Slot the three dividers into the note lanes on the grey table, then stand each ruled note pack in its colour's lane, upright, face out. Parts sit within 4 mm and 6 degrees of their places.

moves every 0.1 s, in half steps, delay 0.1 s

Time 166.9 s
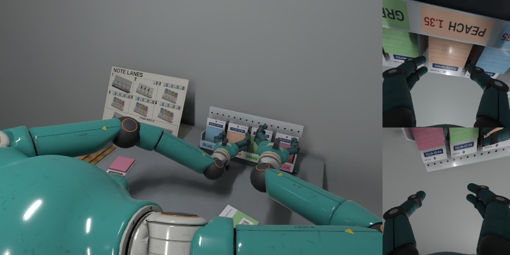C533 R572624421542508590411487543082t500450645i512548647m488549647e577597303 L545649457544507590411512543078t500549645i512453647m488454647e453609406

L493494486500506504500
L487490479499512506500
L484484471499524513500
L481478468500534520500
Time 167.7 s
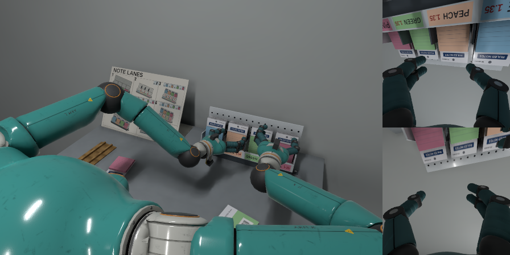C533 R572625421542508590410487543082t500450645i512548647m488549647e577597303 L538642447571519567433490574078t500548645i512453647m488453647e439585422

R459516504498488504500 L452462499535566554500e425390511
R431520507497476501500 L449460506540564554500e434398496
R408526510494462493500 L447462512542560553500
R390526513489448484500 L447460516543558551500
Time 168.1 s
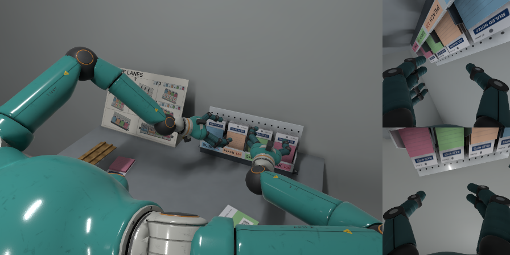C533 R563627422533510594407486534082t500450645i512548647m488549647e577599304 L529634446585538536485452587078t500548645i512453647m488453647e423561425

R383528515489438476500 L449468517533552540500
R382526516490432472500 L449472517517544527500
R384528517492432468500 L452482516493536506500
R384524517496434468500 L457482518481530489500
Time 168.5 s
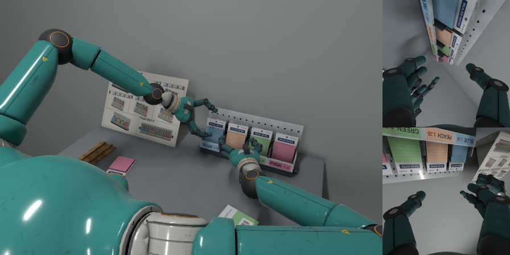C533 R534634425485516598401506484082t500450645i512549647m488549647e577602307 L516626449581558511536436568078t500548645i512453647m488453647e403557430

R388522517496434468500 L452482525486530487500
R394516517498436464500 L451476522501536494500
R400516515500436461500 L448476519522546510500
R402516514498434454500e481462599 L444476519542554525500
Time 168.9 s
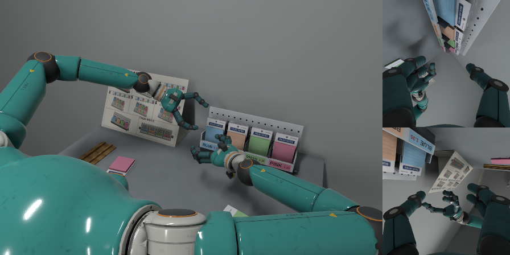C533 R512638428450525583421525445082t500450645i512549647m488549647e576602318 L507623453584553490547438563078t500548645i512453647m488453647e389572437

R403516517499434452500e472464605 L444476519552558536500
R397518516500432454500e461474616 L445476517553560543500
R393520517502430455500e444476624 L445480516550558550500
R393518517504430451500e427472628 L445480516548556556500
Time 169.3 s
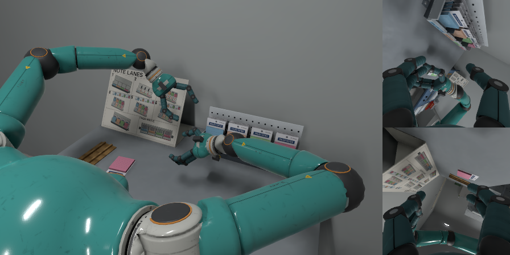C533 R486643431426549546478547414082t500450645i512549647m488549647e566594348 L493617458556581482583444506078t500548645i512453647m488453647e395563434

R396514518504434450500e409462624 L444474513544552560500
R400520514503438449500e395460618 L441482510536544563500
R407516514503442447500 L444478508526532551500
R409518513504446445500 L451480507515518535500
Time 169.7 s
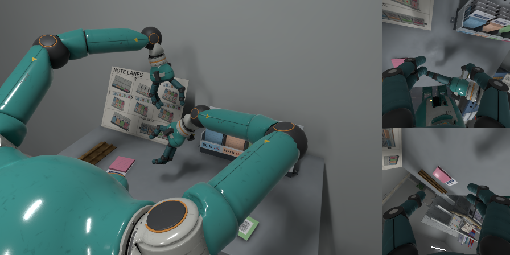C533 R464647434435575512539546420082t500450645i512549647m488549647e544586373 L479613461512599496592488462078t500548645i512453647m488453647e406554427

R413516510506452446500 L468486504507508518500
R415518509506456446500 L483494499
R420522509505462448500
R421526507506468450500
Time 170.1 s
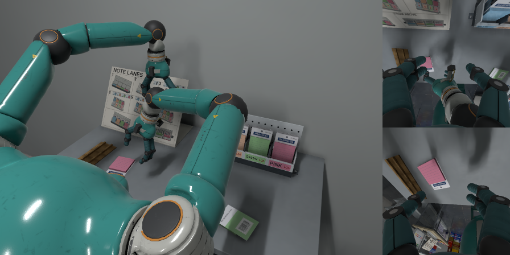C533 R449651436465593498576527441082t500450645i512549647m488549647e520580385 L473610462500600500590500456078t500548645i512453647m488453647e406552426

R423532506508478457500
R427538508508486466500
R447544506504494480500
R469546502501500492500
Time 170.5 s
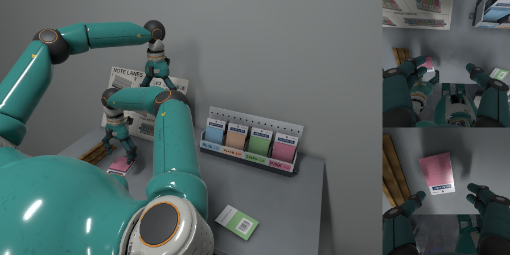C533 R433658438497600498590502457082t500450645i512549647m488549647e487581389 L472610462500600500590500457078t500548645i512453647m488453647e406552426

R487532501501502498500 L502500501
R496518500501502498500
hold
hold
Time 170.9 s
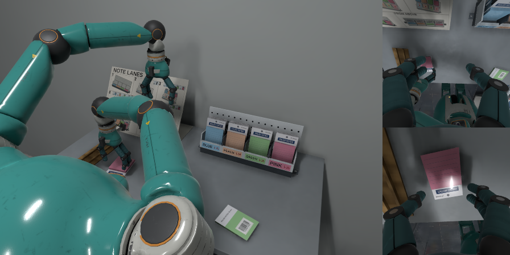C533 R429665438502600499590498457082t500450645i512549647m488549647e479587388 L473610462500600500590500457078t500548645i512453647m488453647e406552426

hold
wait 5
R500498500
hold
hold
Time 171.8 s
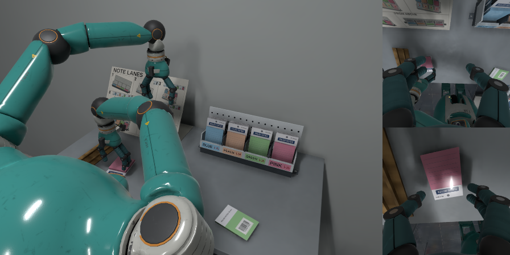C533 R429665438502600499590498457082t500450645i512549647m488549647e479587388 L473610462500600500590500457078t500548645i512453647m488453647e406552426

hold
R499512502
R501524503
R502530501
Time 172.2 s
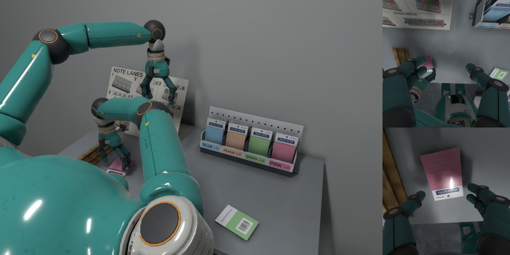C533 R429667439502600499590498457082t500450645i512549647m488549647e478588388 L473610462500600500590500457078t500548645i512453647m488453647e406552426

R502528501
R500524500
R500518500
R500512500
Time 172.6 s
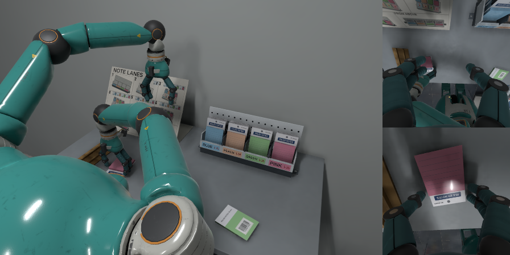C533 R429672439502600499590498457082t500450645i512549647m488549647e478592388 L473610462500600500590500457078t500548645i512453647m488453647e406552426

R500506500
R500502500
R500502500
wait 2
Rt500509500i500492500m500491500
Rt500513500i500488500m500488500
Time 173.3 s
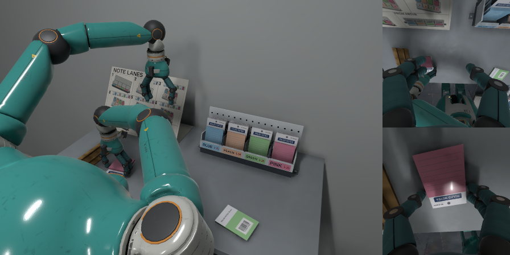C533 R429673439502600499590498457082t500450645i512549647m488549647e477593388 L473610462500600500590500457078t500548645i512453647m488453647e406552426

Rm500488500
Rt500497500i500501500m500488500
Rt500501500i500498500m500497500
Rt500506500i500495500m500495500
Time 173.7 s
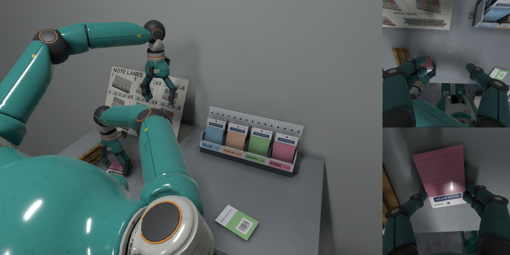C533 R429673439502600499590498457072t500453646i512543647m488540647e477593388 L473610462500600500590500457078t500548645i512453647m488453647e406552426

Rt500513499i500491499m500494499
Ri500492499
Rt500513499i500491499m500491499
Ri500490499m500490499
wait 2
R500496500
R502486501501500503500
R509466504505500504500
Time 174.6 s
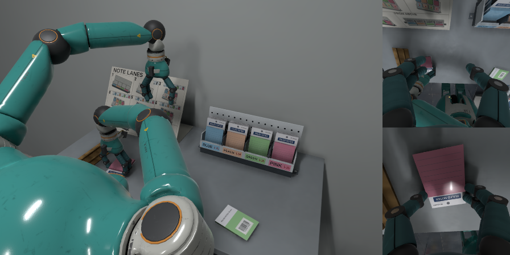C533 R429673439502600499590498457069t500455645i512542647m488541647e477593388 L473610462500600500590500457078t500548645i512453647m488453647e406552426

R523448508506502507500
R548450510504508517500
R571462511503516529500
R584474508500524541500
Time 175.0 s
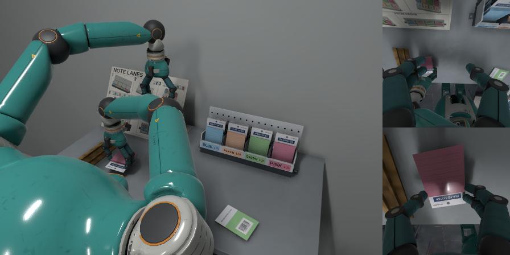C533 R434664440495600502589506454069t500455645i512542647m488541647e489584389 L472610462500600500590500457078t500548645i512453647m488453647e406552426

R583476505498528549500e654502477
R583478503498534556500e656520461
R584480502495538561500e654542447
R592484498490544563500e648564431
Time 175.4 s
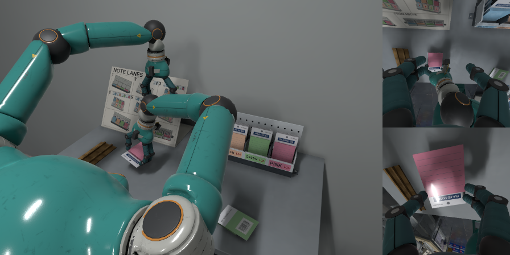C533 R453658441456589508565538434069t500455645i512542647m488541647e531587381 L473610462500600500590500457078t500548645i512453647m488453647e406552426

R594482499487546564500e631574419
R598480499487550564500e612576407
R602482496484554563500
R605480495482556562500
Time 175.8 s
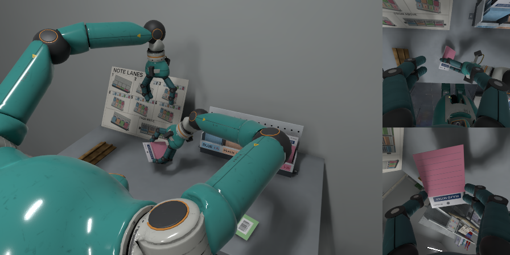C533 R471654441427565521521551417069t500455645i512542647m488541647e551599367 L473610462500600500590500457078t500548645i512453647m488453647e406552426

R605484493481556559500
R608480492479558554500
R608476492479560543500
R600478491485556520500
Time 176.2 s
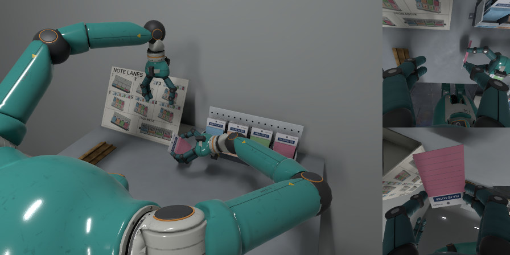C533 R494649441420536549463535414069t500455645i512542647m488541647e566612344 L473610462500600500590500457078t500548645i512453647m488453647e406552426

R593478492489552495500
R584478493490546487500
R581478494492544494500
R584482493494552515500
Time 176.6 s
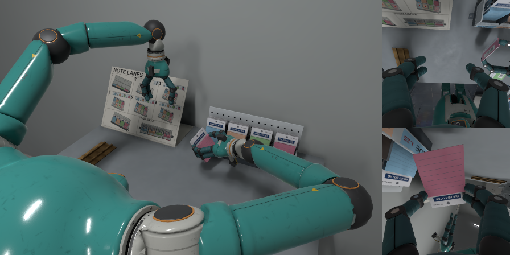C533 R515644439444539573430525433069t500455645i512542647m488541647e573598331 L473610462500600500590500457078t500548645i512453647m488453647e406552426

R588480492498562536500
R589482491500566546500
R594480490504570545500
R597478492509572539500
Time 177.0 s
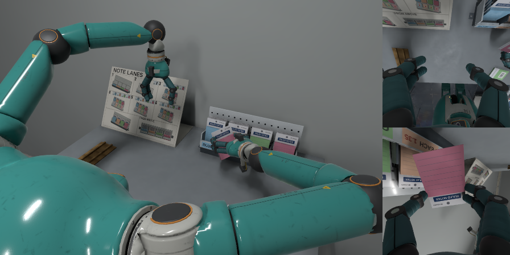C533 R538639438478531592403501477069t500455645i512542647m488541647e576591320 L473610462500600500590500457078t500548645i512453647m488453647e406552426

R606478491512572533500
R611478491513562521500
R615478491514552508500
R615478491510538498500e501496494
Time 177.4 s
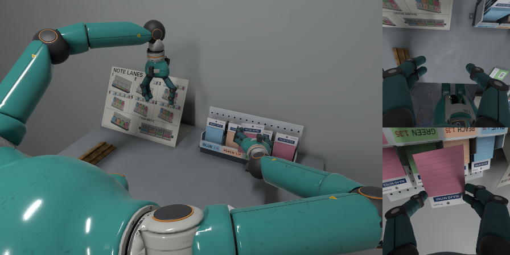C533 R559635436516524596404481521069t500455645i512542647m488541647e576592317 L473610462500600500590500457078t500548645i512453647m488453647e406552426

R610484493506528492500e501492494
R589492501503518488500
R562504507500510489500
R535510511499506493500
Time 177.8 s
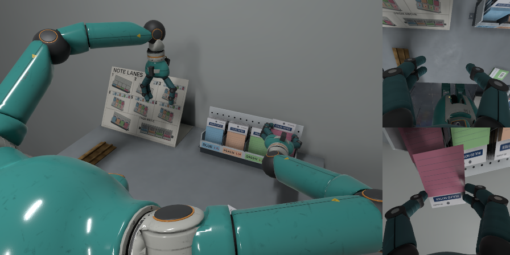C533 R582631435538517591410484541069t500455645i512542647m488541647e576592316 L473610462500600500590500457078t500548645i512453647m488453647e406552426

R511508509
R500504504501502498500
R500502500
hold
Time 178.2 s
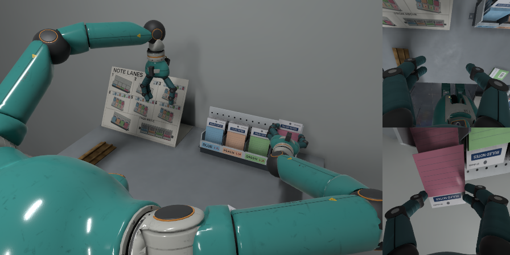C533 R587633437541516590411487543069t500455645i512542647m488541647e576594317 L473610462500600500590500457078t500548645i512453647m488453647e406552426

hold
hold
R499516502503500497500
R498534504507500494500
R500554504
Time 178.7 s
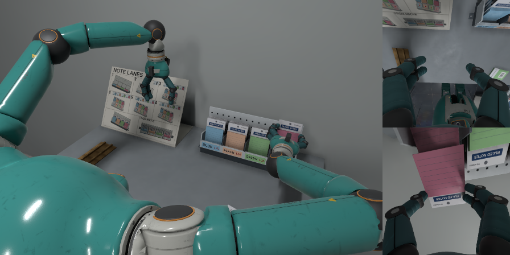C533 R587635437542514590411488543069t500455645i512542647m488541647e576598319 L473610462500600500590500457078t500548645i512453647m488453647e406552426

R502558505
R501554503e495528515
R499542502
R500526500
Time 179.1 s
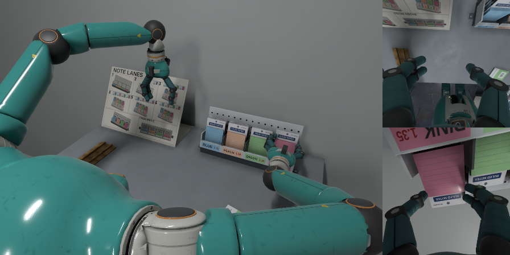C533 R587646438542512590411488543069t500455645i512542647m488541647e575603321 L473610462500600500590500457078t500548645i512453647m488453647e406552426

R501518498
hold
R498502499
hold
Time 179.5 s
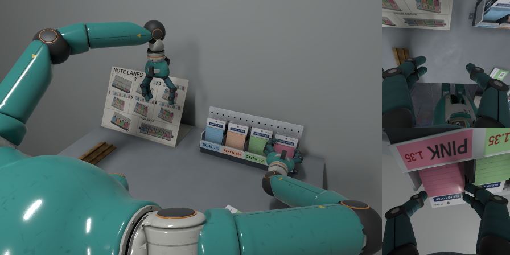C533 R587650438542512590411488543069t500455645i512542647m488541647e575606322 L473610462500600500590500457078t500548645i512453647m488453647e406552426

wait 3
Rt500506500i500495500m500495500 Lt500504500i500496500m500496500
Rt500499500i500499500m500501500
Rt500498500i500502500m500502500
Rt500497500i500503500m500503500
Rt500497500i500504500m500505500
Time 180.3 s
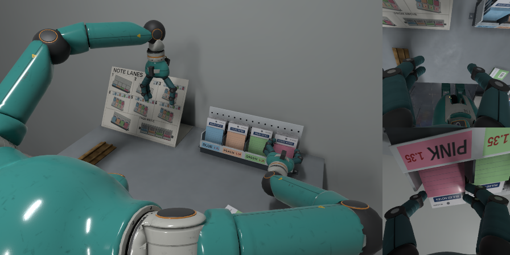C533 R587650438542512590411488543072t500453645i512543647m488541647e575606322 L473610462500600500590500457084t500551646i512450647m488450647e406552426

Rt500496500i500505500m500507500
Rt500498500
hold
hold
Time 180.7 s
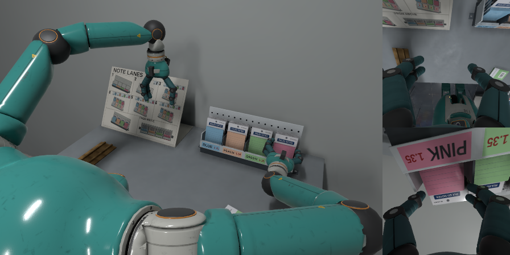C533 R587650438542512590411488543081t500450645i512548647m488547647e575606322 L473610462500600500590500457085t500552645i512450647m488450647e406552426

hold
R499498497 L501502498
R497496492 L505506493501502503500
R490490472 L518514479503510503500
R481480444 L534526458504520506500
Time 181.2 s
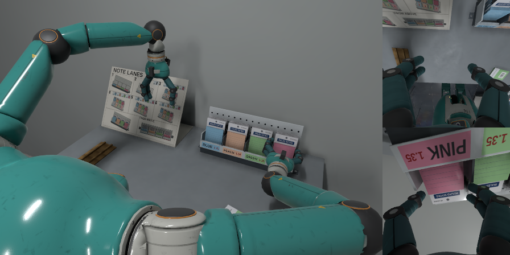C533 R587650437542512590411488543082t500450645i512549647m488549647e575605321 L473611461499600501590501456085t500552645i512450647m488450647e407552426

R490474422 L551536433509532508500
R520472408 L565542415519548511500
R540476408 L574546404523560512500e568486464
R540482423 L578548401524564515500
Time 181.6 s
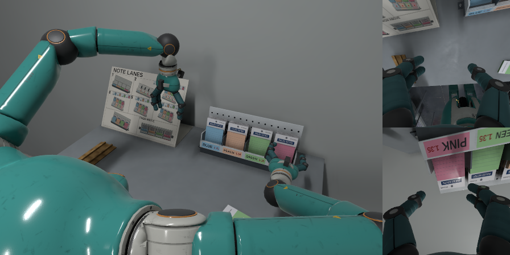C533 R586644421542512590411488543082t500450645i512549647m488549647e577598307 L483618448494599510576511436085t500552645i512450647m488450647e414552423

R529490449 L574546404520564515500
R514494473 L574546404513566516500
R505496489 L572546405506564516500
R502498496 L573548403498564514500
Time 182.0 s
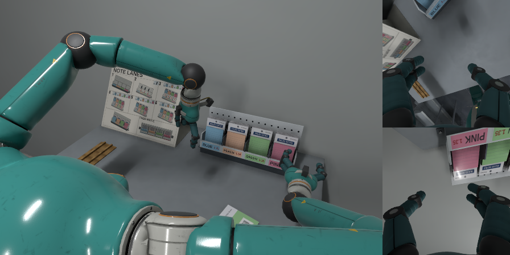C533 R592642409542512590411488543082t500450645i512549647m488549647e576591297 L500628427492596527535529411085t500552645i512450647m488450647e432552414

L572550405493566512500
L569552406485566509500e559546465
L566556409480564506500
L565560410474564504500
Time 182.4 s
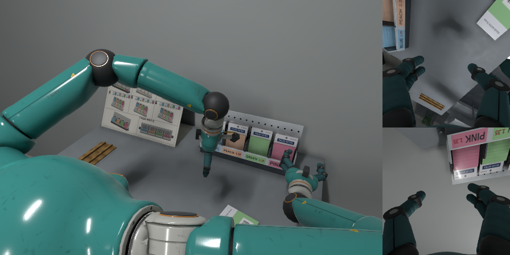C533 R592641408542512590411488543082t500450645i512549647m488549647e576591296 L516639406496597526484525404085t500552645i512450647m488450647e447561405

L558568416473560501500
L552576425474552500500
L538576442478536499500
L522568464487518501500
